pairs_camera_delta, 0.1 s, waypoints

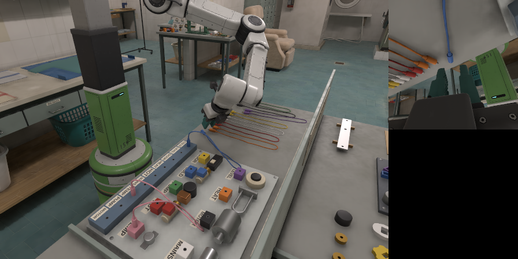R 55 -23 954, -26 47 84, -88 24 -41, 22. Base. Camera 535, -1 -86 -50

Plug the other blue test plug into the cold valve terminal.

position x=+4 y=+8 z=+8 rotation rx=+0.9 ry=+0.2 rz=+0.5 | base forward=+0 left=+0 turn_left=+0.0
